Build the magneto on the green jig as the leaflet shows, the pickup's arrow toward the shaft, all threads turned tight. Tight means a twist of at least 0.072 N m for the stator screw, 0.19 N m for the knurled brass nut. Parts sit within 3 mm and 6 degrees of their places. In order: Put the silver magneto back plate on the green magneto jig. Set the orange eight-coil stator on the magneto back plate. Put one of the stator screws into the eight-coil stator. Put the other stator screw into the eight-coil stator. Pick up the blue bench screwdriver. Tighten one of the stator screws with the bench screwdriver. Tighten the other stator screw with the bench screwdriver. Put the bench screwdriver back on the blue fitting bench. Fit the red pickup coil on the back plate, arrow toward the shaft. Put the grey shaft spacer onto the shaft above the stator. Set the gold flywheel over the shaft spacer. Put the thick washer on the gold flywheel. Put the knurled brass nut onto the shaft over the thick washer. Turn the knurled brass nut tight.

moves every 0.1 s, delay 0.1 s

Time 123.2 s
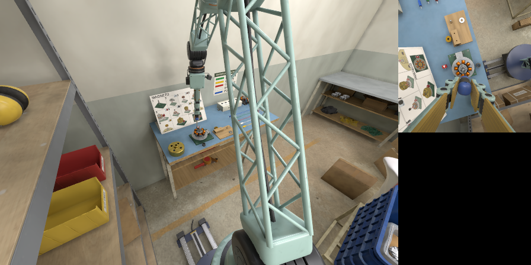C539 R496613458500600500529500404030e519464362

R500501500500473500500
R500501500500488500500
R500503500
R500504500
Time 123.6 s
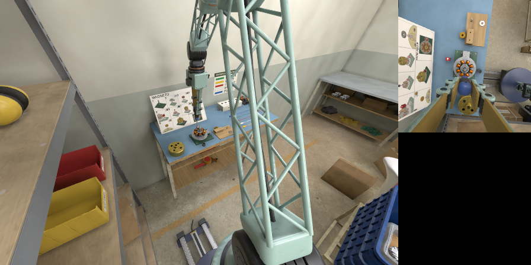C539 R497614458500600500546500411030e519464362

R500504500
R500502499500500500500
hold
hold
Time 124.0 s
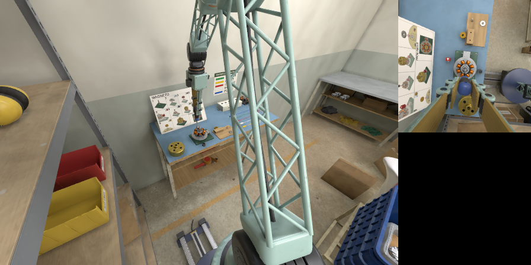C539 R496615458500600501546501411030e518464362

R500501500499517500500
R500502500500534500500
R500502500500541500500
R500502500500541500500
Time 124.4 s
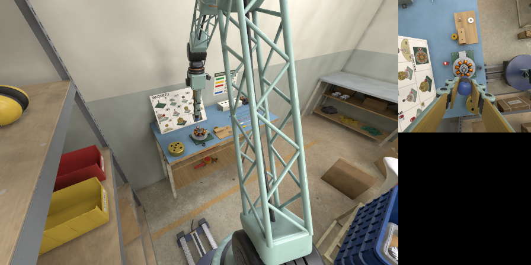C539 R496615458500600500509500400030e518464362

R500502500500542500500
R499502500500542500500
R499502500500542500500
R500502500500542500500
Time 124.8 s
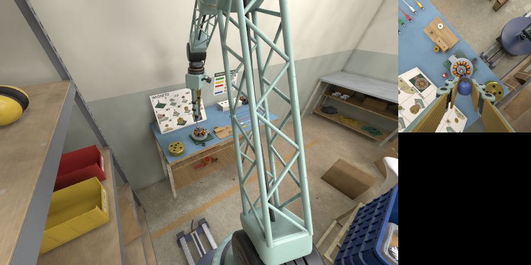C539 R496615458501600500450500413030e518464362

R500502500500541501500
R500502500500541501500
R500502501500542500500
R499502500500542500500
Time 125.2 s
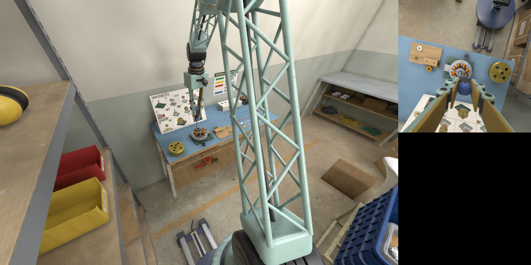C539 R496615458501600500407501464030e518464362

R500502500500542500500
R500502501500542501500
R500502501500542501500
R500502501500542501500
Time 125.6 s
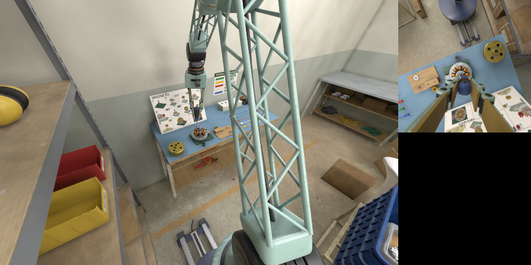C539 R496615458500600500401500517030e518465362

R500502500500542500500
R500502501500541500500
R500502501500541500500
R500502501500542500500
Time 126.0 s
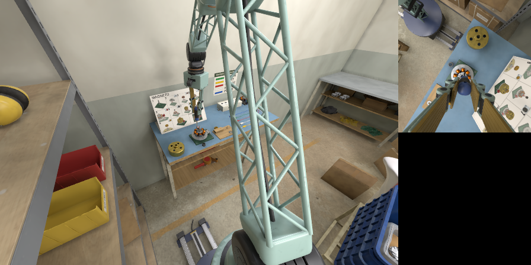C539 R496615458500600500428500570030e518465363

R500502500500542500500
R501502500501542500500
R501502500500542500500
R501502501500542501500
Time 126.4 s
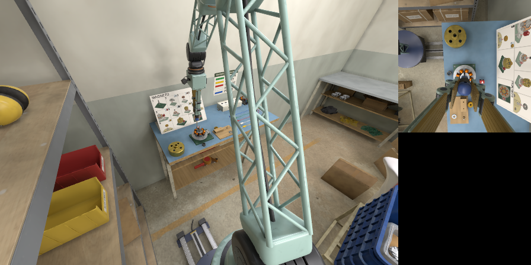C539 R496615458500600500489500599030e518465362

R501502501500541500500
R500502500500541500500
R500502500500542500500
R500502501500542500500
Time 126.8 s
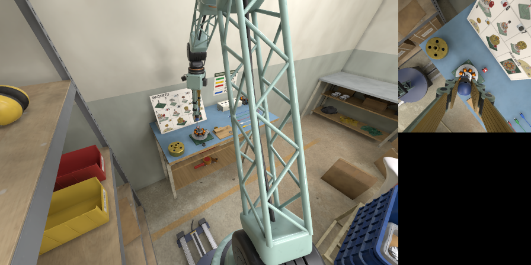C539 R496615458500600500548500588030e518465362

R501502500500542500500
R500502500500541500500
R501502500500540500500
R500499500500528500500
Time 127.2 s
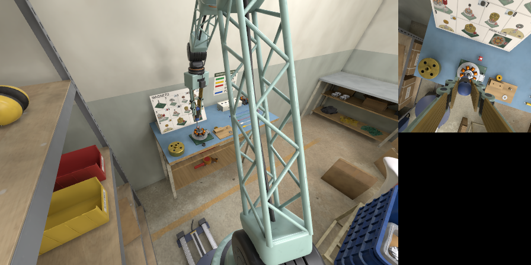C539 R496615458500600500588500547030e519465362

R500496500
R500495500500489500500
R500497501500470500500
R500499501500460500500
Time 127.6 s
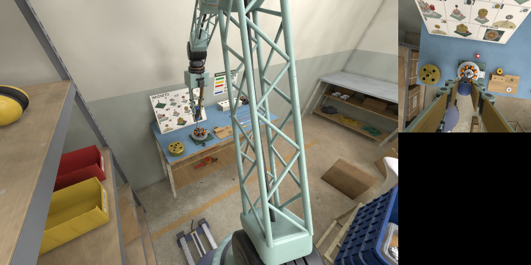C539 R496614458500600500580500560030e519464362

R499500500500459500500
R499499500500459500500
R499500500500459500500
R500500500500459500500
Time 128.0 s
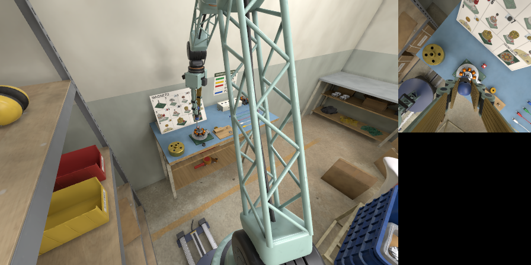C539 R496614458500600500524500597030e518464362

R500500500500459500500
R500499500500459500500
R500499500500459500500
R500500499500459500500
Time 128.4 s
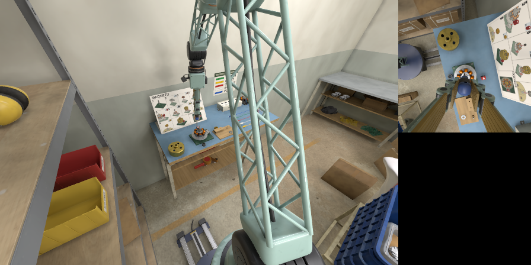C539 R496613458500600500472500596030e518464362

R500500499500458500500
R499500500500458500500
R499500500500459500500
R500500500500459500500
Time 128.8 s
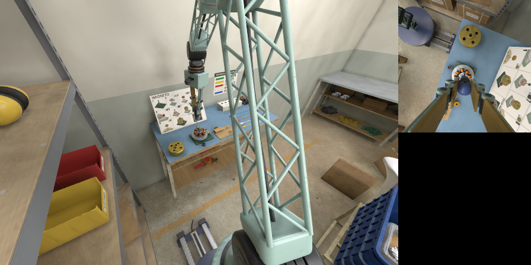C539 R496614458500600500422500562030e518464362

R500500499500459500500
R500499499500458500500
R500500500500459500500
R501499500500459500500
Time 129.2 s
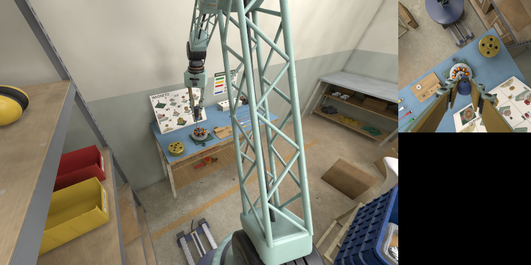C539 R496614458500600500400500506030e518464362

R501500500500459500500
R500500499500458500500
R500500500500458500500
R500500500500459500500
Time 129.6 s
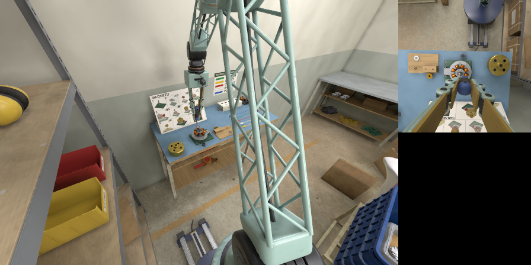C539 R496614458500600500415500448030e518464362

R500499500500459500500
R500500500501459500500
R501499500501458500500
R501500500500458500500
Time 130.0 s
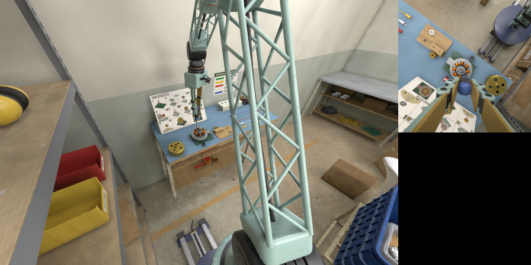C539 R496613458500600501467500406030e518464361

R501500500500459500500
R500500500500459500500
R500499500500459500500
R500499500500459500500
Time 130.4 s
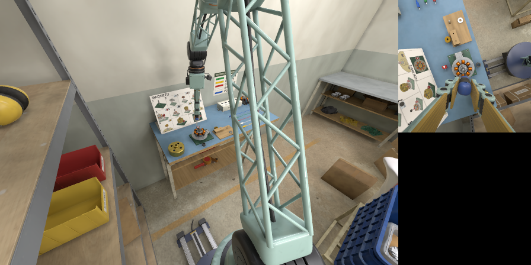C539 R496613458500600500526500403030e519464361

R500501500500469500500
R500501500500485500500
R500502500
R500504500
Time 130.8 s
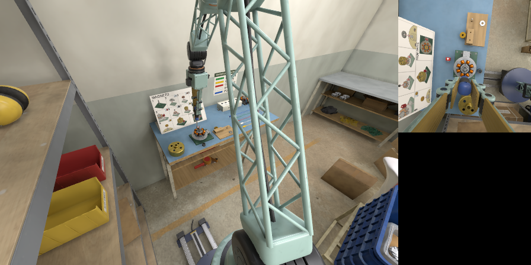C539 R496614458500600500546500411030e519464362

R500504500
hold
R500501500
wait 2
R500501500500510500500
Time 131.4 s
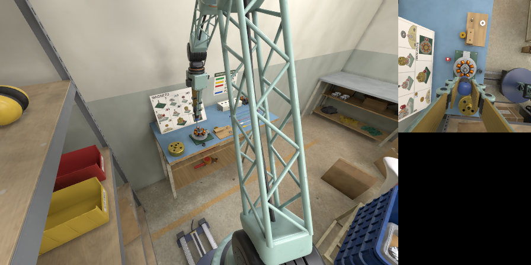C539 R496615458500600500545500411030e518464362

R500502500500526500500
R500502500500538500500
R500502500500542500500
R499502499500542500500
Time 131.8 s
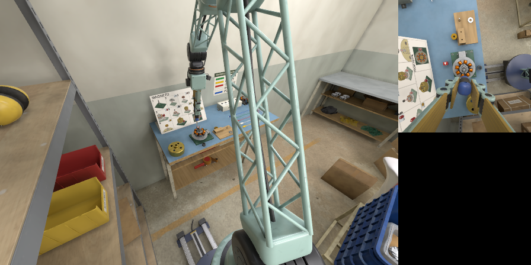C539 R496615458500600500500500400030e518464362

R499502500500542500500
R499502500500542500500
R500502500500542500500
R500502500500542501500
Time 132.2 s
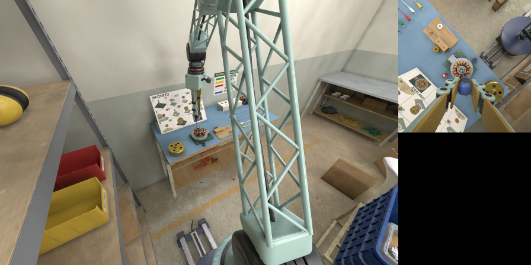C539 R496615458501600500450500414030e518464362

R500502500500543501500
R500502501500542501500
R500502500500542500500
R500502500500542500500
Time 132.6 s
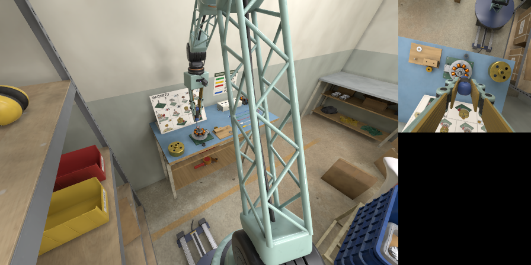C539 R496615458500600500406500465030e518464362

R500502500500542500500
R500502501500542501500
R500502501500542500500
R500502501500542500500
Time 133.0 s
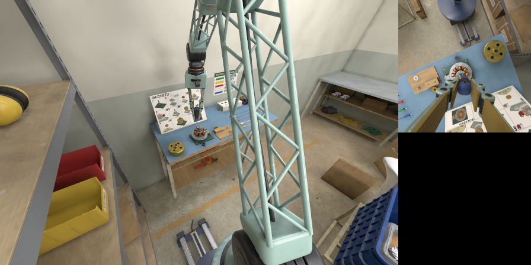C539 R496615458500600500403500525030e518465362

R499502500500542500500
R500502500500542500500
R500502501500542501500
R501502501500542501500
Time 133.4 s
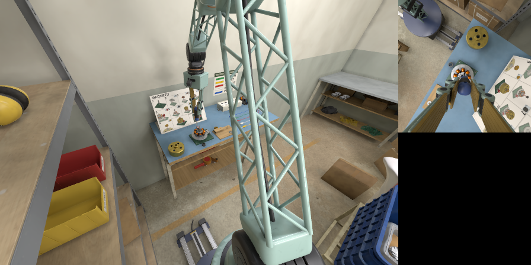C539 R496615458500600500435500576030e518465362

R501502501500543501500
R500502501500543500500
R500502500500542500500
R500502500500542500500
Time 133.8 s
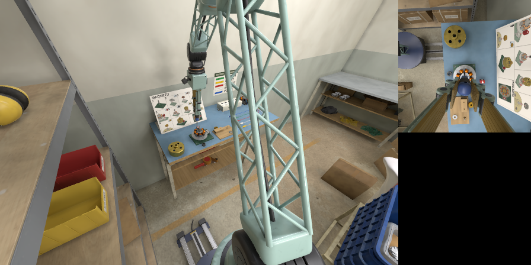C539 R496615458500600500490500599030e518465363

R500502500501542500500
R500502501500542500500
R500502501500542500500
R501502500500542500500
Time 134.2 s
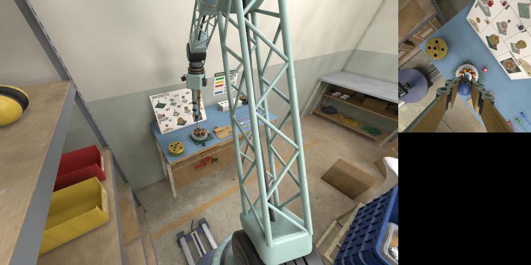C539 R496615458500600500542500591030e518465363

R501502500501542500500
R501502500500542500500
R501500501500534500500
R500497500500519500500
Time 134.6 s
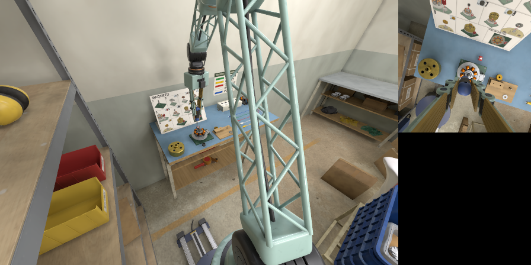C539 R496615458500600500586500552030e519465363

R500495500501498500500
R500496500500477499500
R500498500500464500500
R499500501500459500500
